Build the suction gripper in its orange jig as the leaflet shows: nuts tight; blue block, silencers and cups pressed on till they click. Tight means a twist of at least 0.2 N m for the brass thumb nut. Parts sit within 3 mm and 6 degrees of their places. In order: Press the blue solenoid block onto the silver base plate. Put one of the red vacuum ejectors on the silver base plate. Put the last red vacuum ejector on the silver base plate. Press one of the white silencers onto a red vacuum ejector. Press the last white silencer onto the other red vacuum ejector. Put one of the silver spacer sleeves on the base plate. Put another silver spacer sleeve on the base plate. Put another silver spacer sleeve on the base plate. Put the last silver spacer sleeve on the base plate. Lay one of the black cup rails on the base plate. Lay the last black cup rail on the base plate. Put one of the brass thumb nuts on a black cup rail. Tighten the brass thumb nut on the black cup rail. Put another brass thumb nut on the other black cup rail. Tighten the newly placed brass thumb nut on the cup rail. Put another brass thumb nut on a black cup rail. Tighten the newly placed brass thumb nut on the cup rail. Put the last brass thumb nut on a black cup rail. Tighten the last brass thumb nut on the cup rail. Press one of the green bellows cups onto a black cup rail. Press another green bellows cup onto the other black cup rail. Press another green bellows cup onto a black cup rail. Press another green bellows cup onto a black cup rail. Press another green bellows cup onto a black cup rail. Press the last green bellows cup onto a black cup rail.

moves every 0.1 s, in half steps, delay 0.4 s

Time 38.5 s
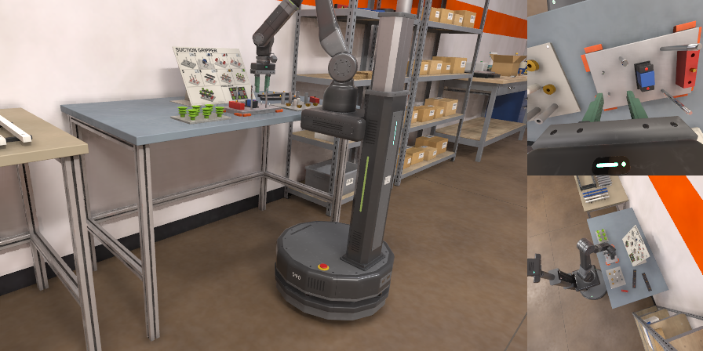C519 R503556706499600500419499441042e545421676

R573500579501510498500
R571500578501508498500
R571500578503508499500
R574498577503510499500
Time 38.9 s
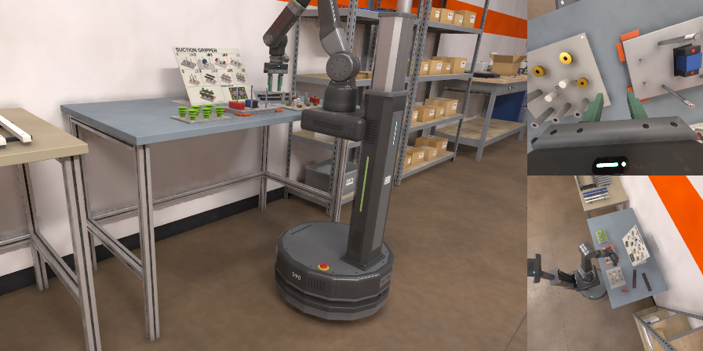C519 R518556722499600500415499447042e551420683

R574498577501510498500
R571500578500510500500
R571500578501510498500
R571500578501508498500
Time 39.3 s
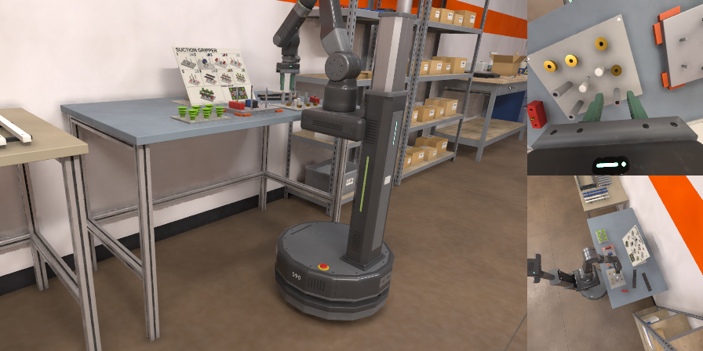C519 R534556739499600500412499452042e556420692

R571500578503508499500
R570502575503510499500
R565506571501508498500
R560508563501508498500
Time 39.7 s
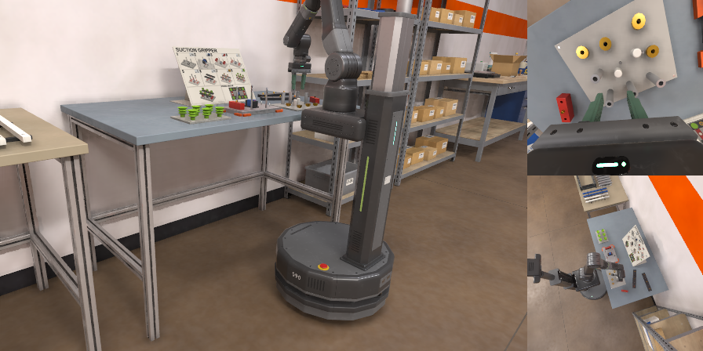C519 R549556756499600499409499459042e562422702

R553510555501508498500
R542512546
R532514534500504500500
R522514522
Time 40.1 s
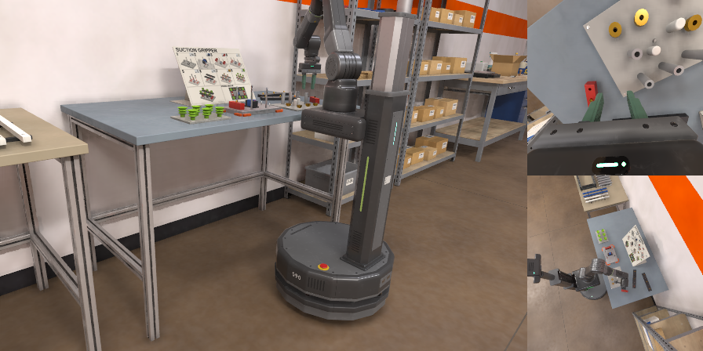C519 R564557772499600500406499465042e567426712

R515514514503502499500
R509512509
R505510503
R502506501
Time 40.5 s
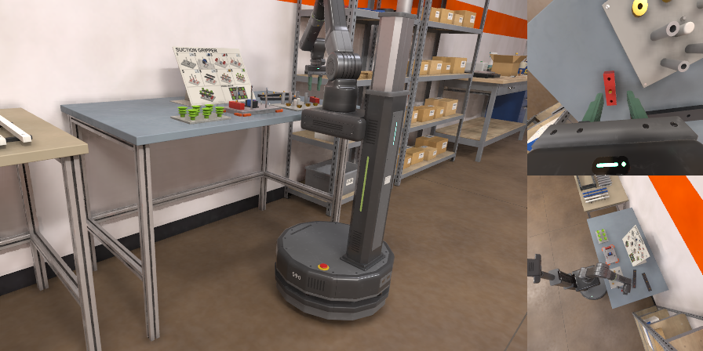C519 R573560781499600499405499469042e571430721

R501502498
hold
hold
hold
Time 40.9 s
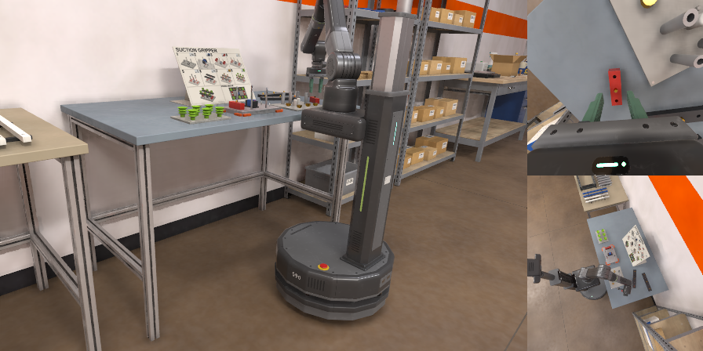C519 R574563783500600500405500469042e571432724

hold
hold
R497498496
hold
R498498495
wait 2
R499512497500502500500
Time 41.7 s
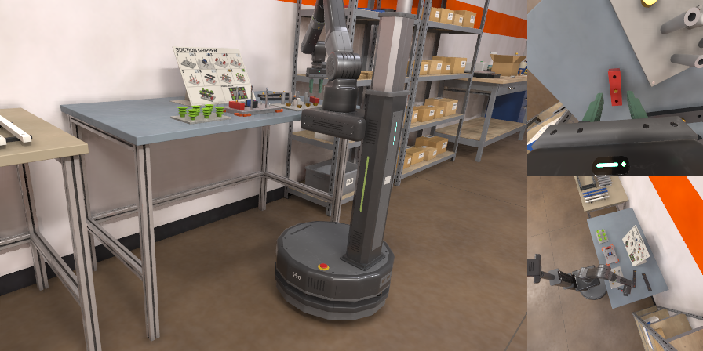C519 R574563783500600500405500469042e571432725

R500526496
R500538496
R500540496500502500500
R499532497
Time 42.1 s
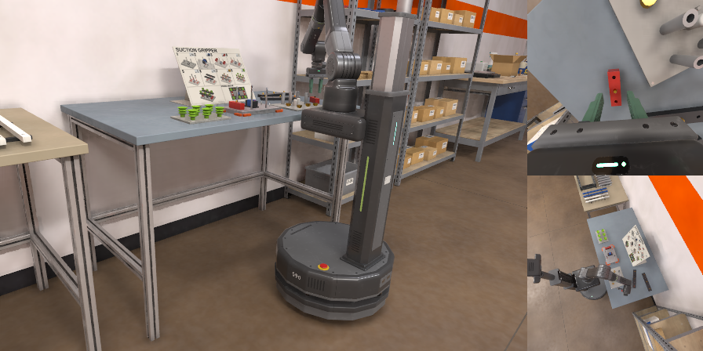C519 R574563783500600501405500469042e571432724

R499518497500500500500
R499506497
hold
hold
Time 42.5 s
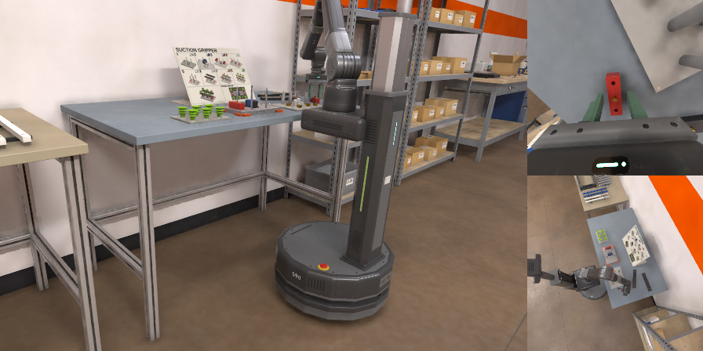C519 R574572782500600500404500471042e570436729

R501498498500500500460
R501498498500500500460
R501498498500500500460
hold
R499498497
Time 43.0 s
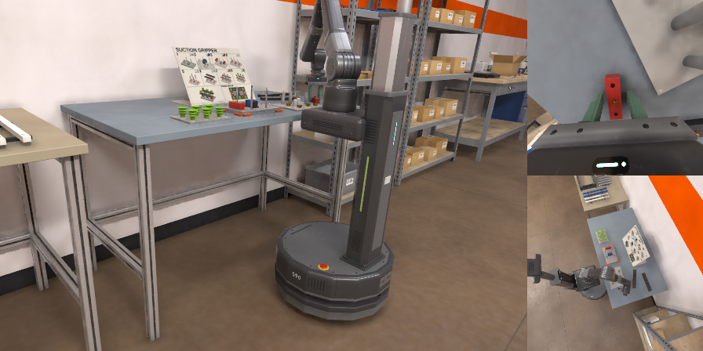C519 R574573782500600500404500470042e569437731

R499498497500500500476
hold
hold
hold
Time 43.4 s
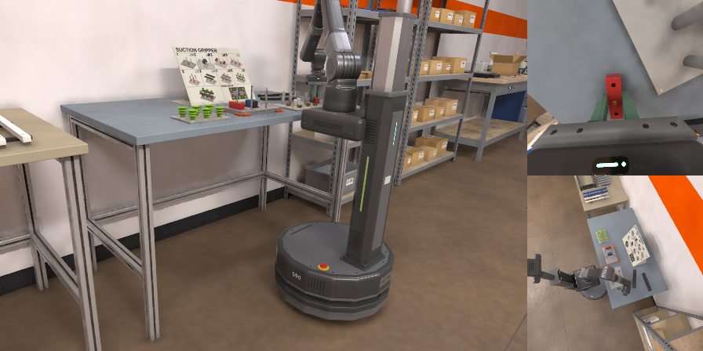C519 R574573782500600500404500470023e569437731

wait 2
R499478497
R498458495
R491444487500498500500
R483440476500496500500
R468442462500494500500
R455448446500492500500
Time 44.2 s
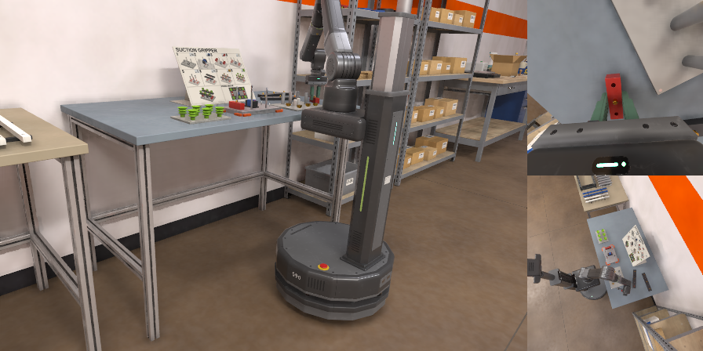C519 R574572782500600500404500470023e570436730

R442460433500488500500
R435470425500486500500
R430480421500486500500
R431490419499486502500
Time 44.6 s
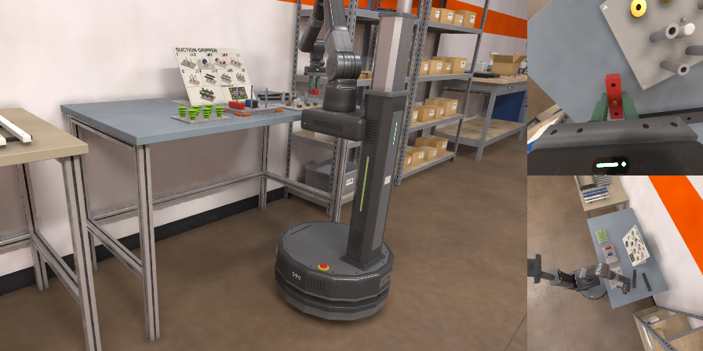C519 R570560778500600500405500468023e570429719

R431496419499486502500
R430498421499488502500
R430500421499488502500
R430502421500486500500
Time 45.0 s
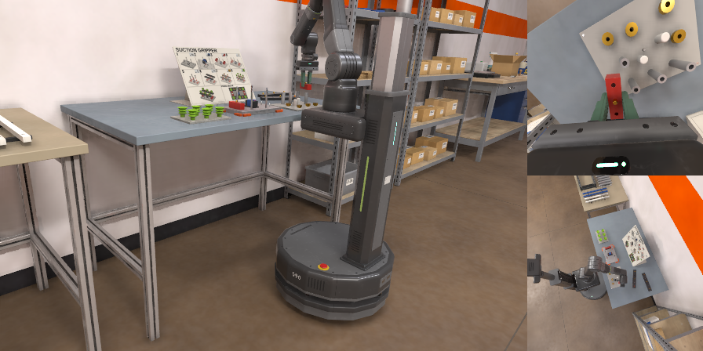C519 R556553762500600500409501459023e566422705

R430502421500486500500
R430502421499486502500
R432504421497486501500
R432504421497486501500
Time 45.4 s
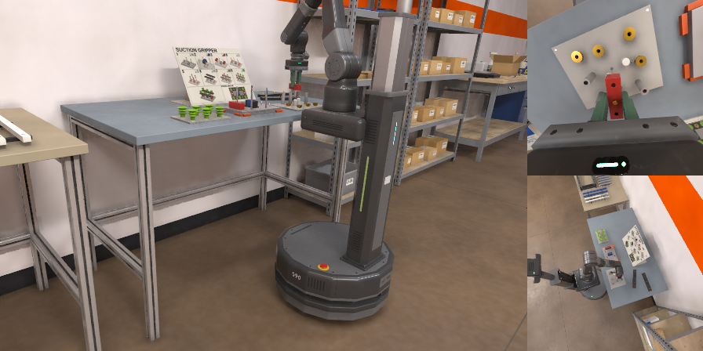C519 R541553745500600500413500450023e562420694

R435506425499486502500
R439508429499488502500
R447512440499490502500
R453514450499492502500
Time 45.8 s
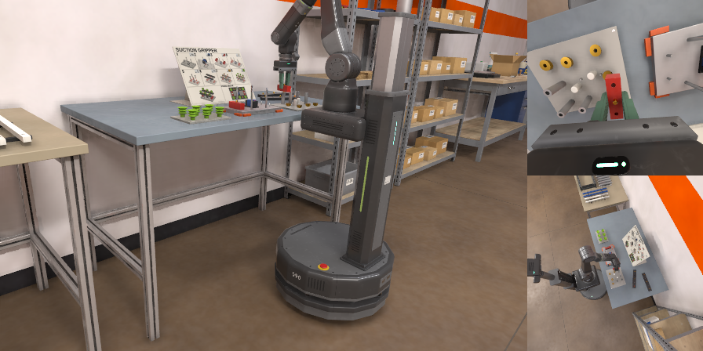C519 R526553728500600500419501441023e557419685

R464514460497494501500
R473514469498494499500
R483514480500496500500
R488514488
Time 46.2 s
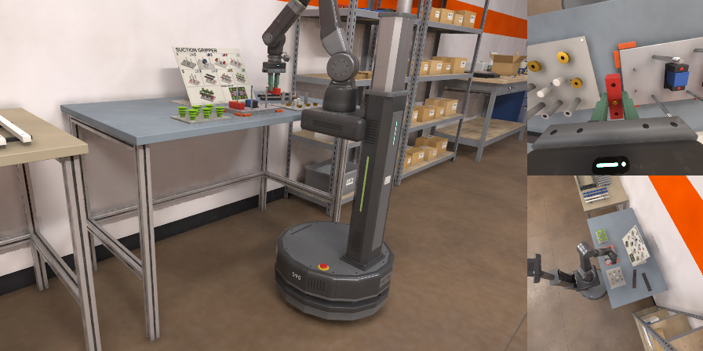C519 R513555713500600501425500434023e551419679

R495510493499498502500
R497508496
R501506498
R501508498
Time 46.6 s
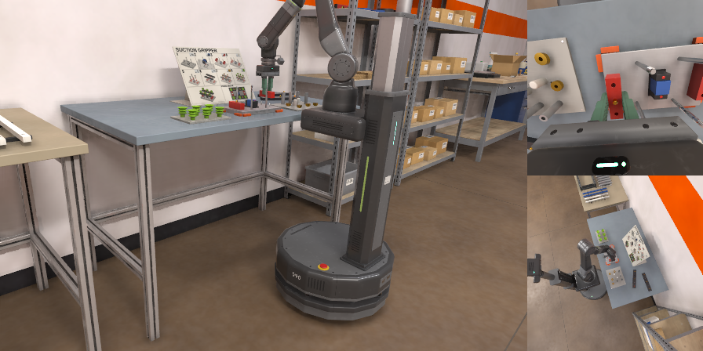C519 R507559706501600500428500431023e545421677

R502506501
R502504501
hold
hold
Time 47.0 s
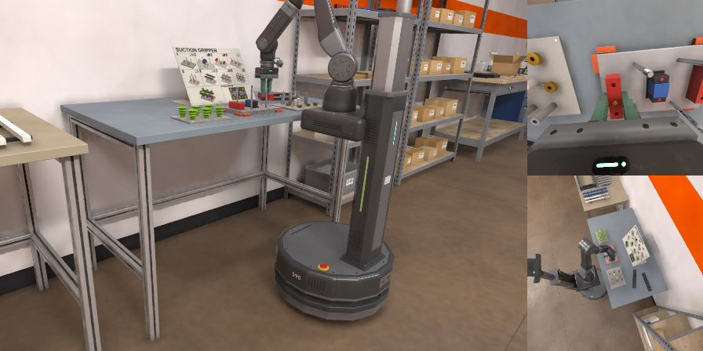C519 R506561705500600500428500431023e543422677

hold
hold
hold
R504500502
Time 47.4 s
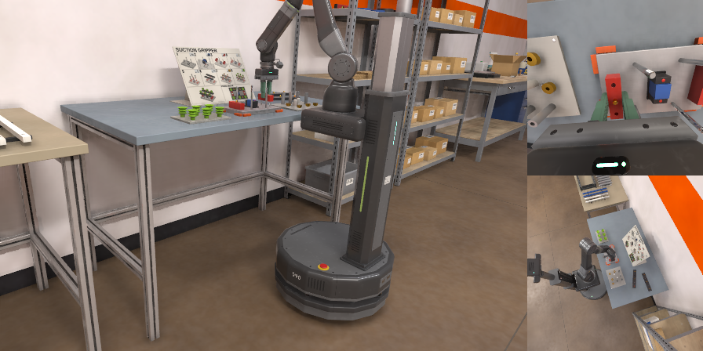C519 R506562705500600500428500430023e542423678

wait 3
R502502501
R502506501
R501508498
R501508498
R502510501
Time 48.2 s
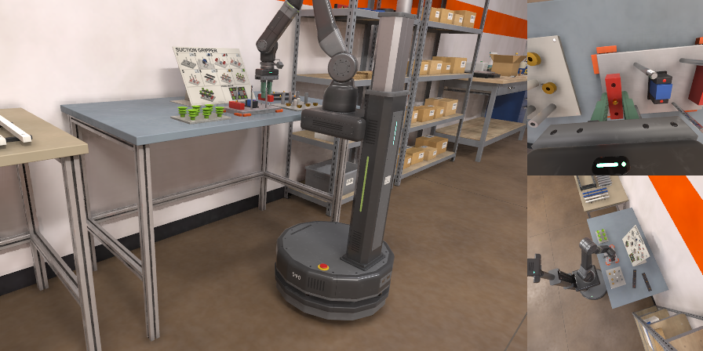C519 R506563706500600500428500430023e542423678

R502510501
R503510499
R503510499
R503510499
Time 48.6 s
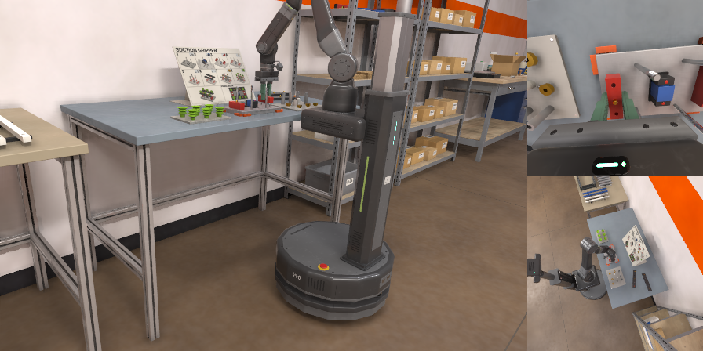C519 R506565706500600500428500430023e540424679

R502508501
R500504500
hold
R503500499
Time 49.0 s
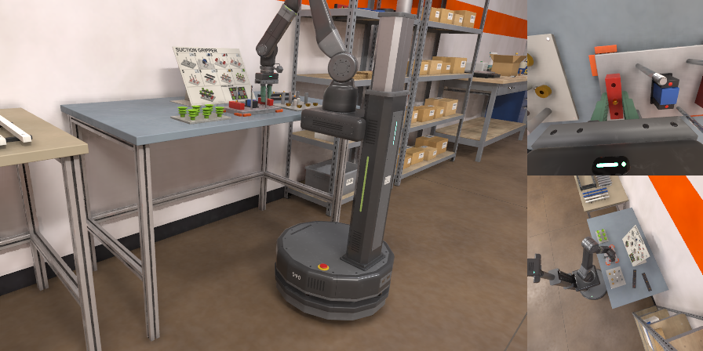C519 R506567706500600500428500430023e537425679

hold
R503500499500500500515
hold
hold
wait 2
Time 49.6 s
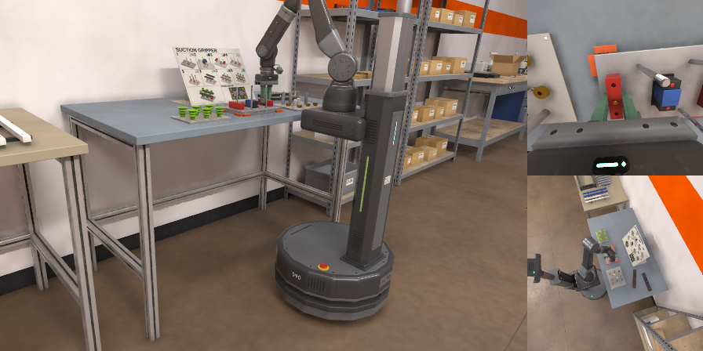C519 R506568706500600500428500430023e536426680

hold
hold
R500484500
R500468500
R503458499
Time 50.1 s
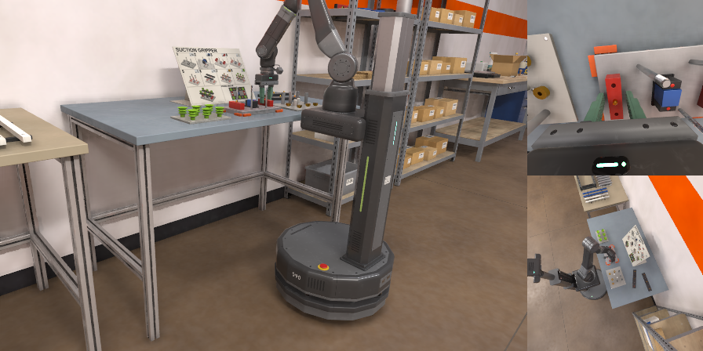C519 R506568706500600500428500430038e536426680

R504458500
R512466508500492500500
R521478517500482500500
R539490529500468500500
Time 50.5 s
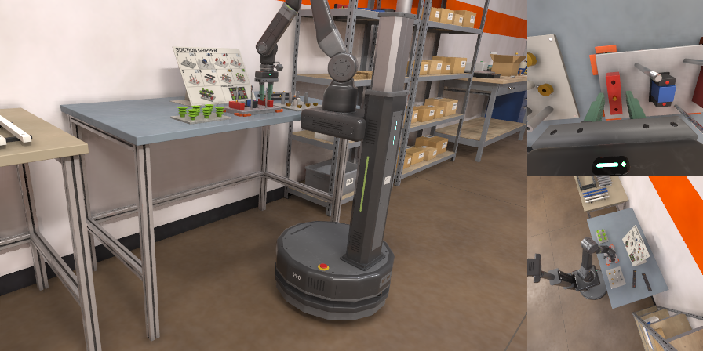C519 R506564706500600500428500430038e539424679

R555496538500456500500
R572500549500442500500
R582500556502432501500
R583502557503432499500
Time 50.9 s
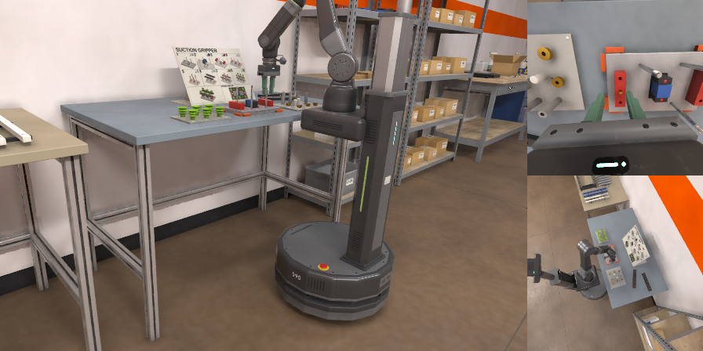C519 R509558708500600500435500424038e547421678

R576504554503436499500
R567506549501444498500
R557508542501452498500
R547510532501460498500
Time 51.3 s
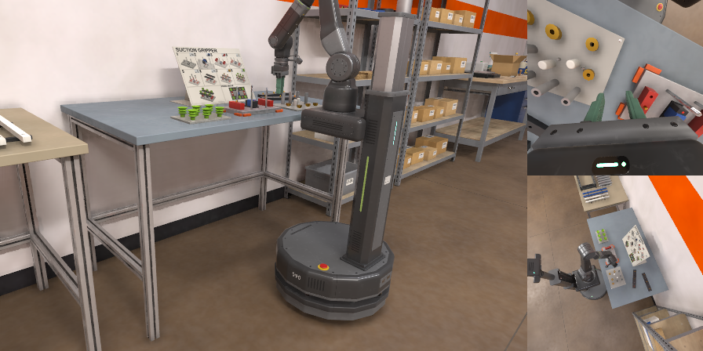C519 R525558719499600499475499403038e553419682

R535510524501470498500
R523510516503480499500
R515508510502488501500
R509506504500492500500
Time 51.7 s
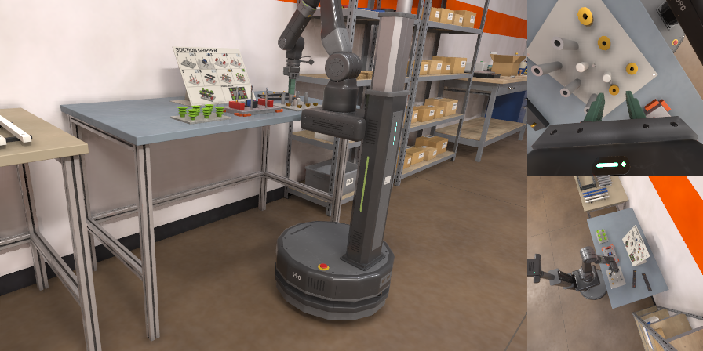C519 R538559729500600499514499401038e558419689

R505504503
R502504501
hold
R501500498
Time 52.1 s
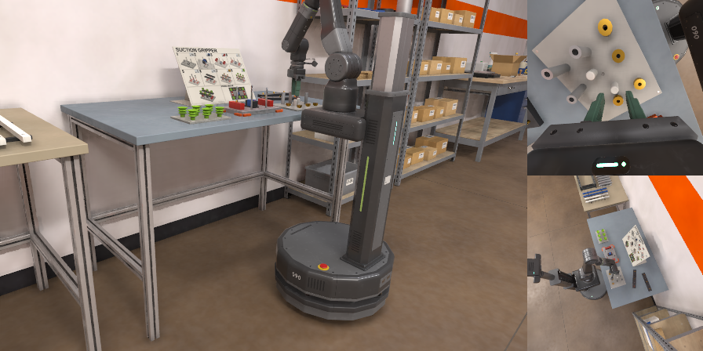C519 R543561732499600500528500404038e558420693

hold
hold
R501522498
R501540498
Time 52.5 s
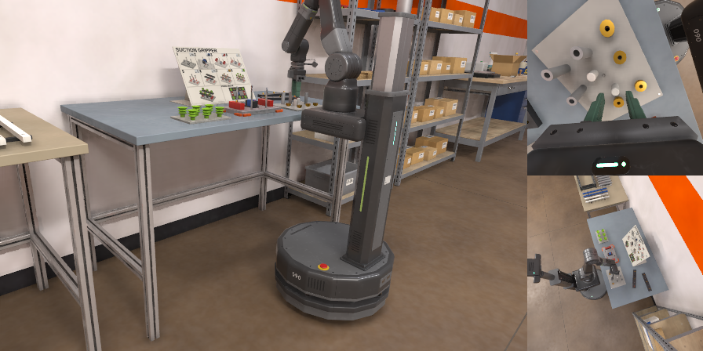C519 R543562732500600500529500404038e558421694

R500538500
R500526500
R501512498
R501504498
hold
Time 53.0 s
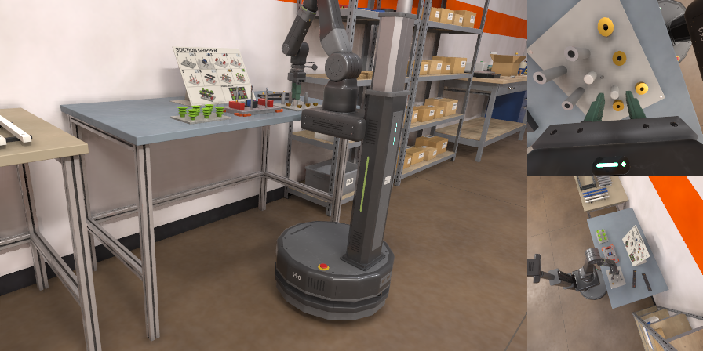C519 R543567732500600500529500404038e554423698

hold
R500498500500500500462
hold
hold
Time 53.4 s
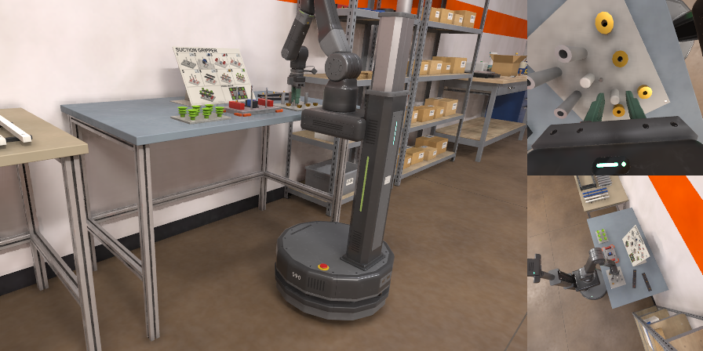C519 R543570732500600500529500404038e551425701

hold
hold
hold
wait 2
R501472498
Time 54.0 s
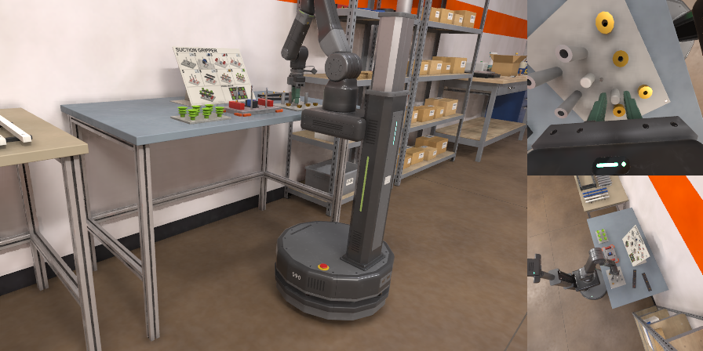C519 R543570732500600500529500404019e551425701

R499448497
R492446489
R480458481
R462470468500498500500
R448478456
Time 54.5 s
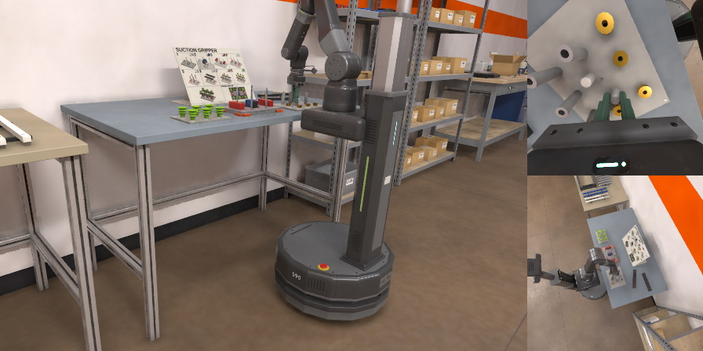C519 R543568733500600500529500404016e553424699

R436484444
R427488437
R419492433
R419494433
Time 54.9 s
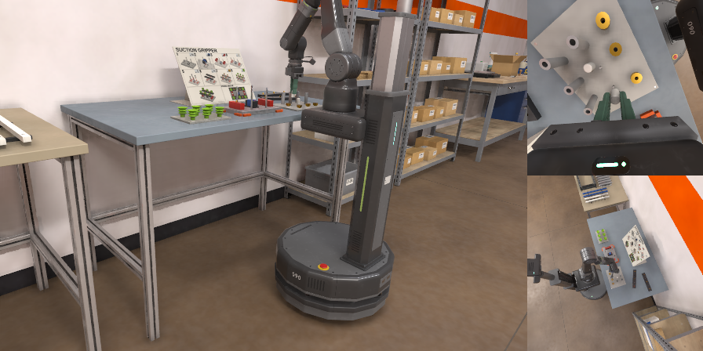C519 R539559729500600500529500404016e559419688

R420496431
R420498431
R419498433
R421498434
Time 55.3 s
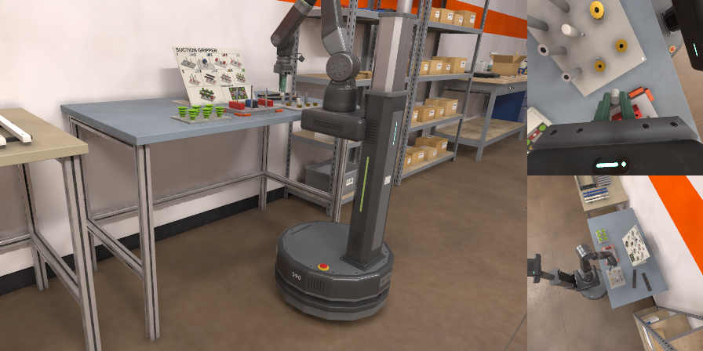C519 R523556716500600501530500404016e556418680

R421500434
R421500434
R424500438
R431498441
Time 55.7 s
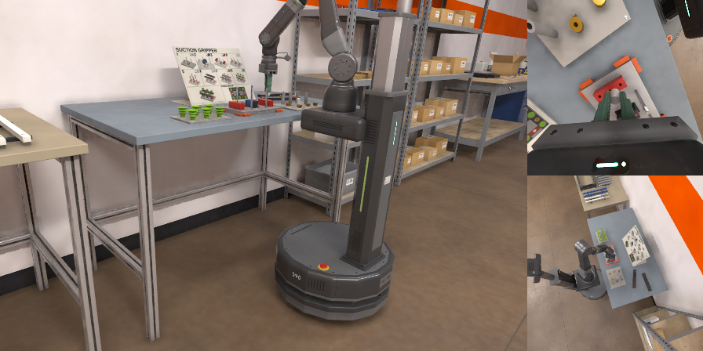C519 R506555701500600501530500405016e549419673

R440498450
R450498457
R461498467
R470498474
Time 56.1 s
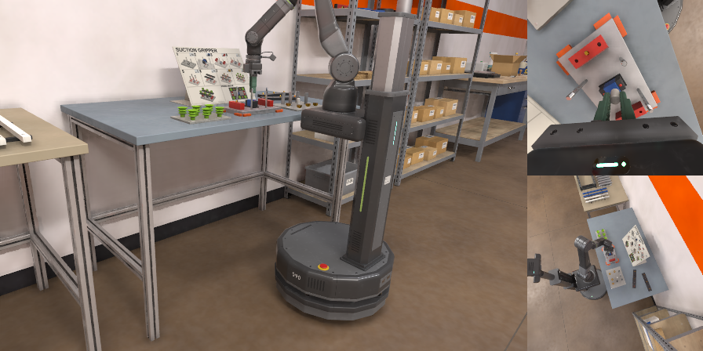C519 R489555687500600501530500405016e541422667

R481498484
R489498490
R496500496
R497500496
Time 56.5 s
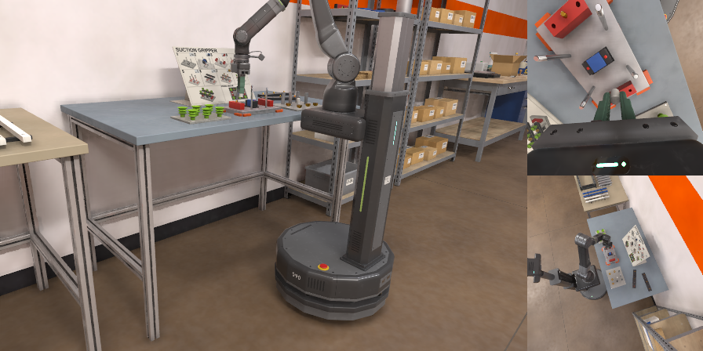C519 R477555677500600500530500405016e535425663

R500504500
R502506501
R502506501
R502504501
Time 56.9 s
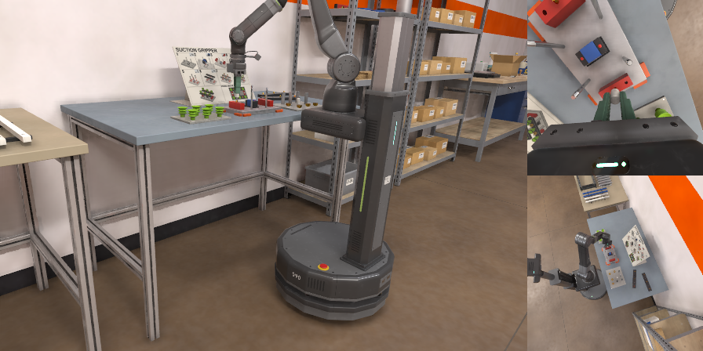C519 R474555675500600500530500404016e533426662

hold
hold
hold
hold
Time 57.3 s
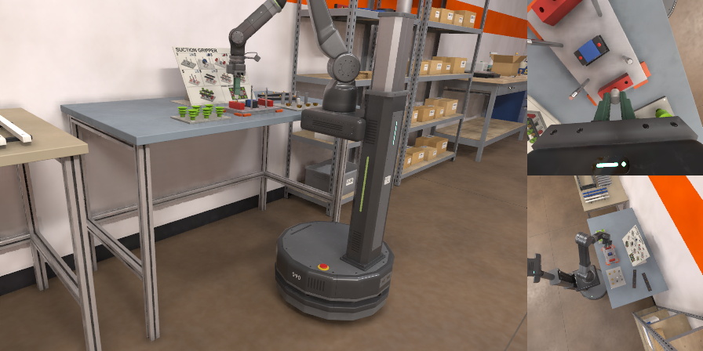C519 R473556674500600500530500405016e532427662

R503504499
R504508500
R504510500
R502510501
R502512501
R502514501
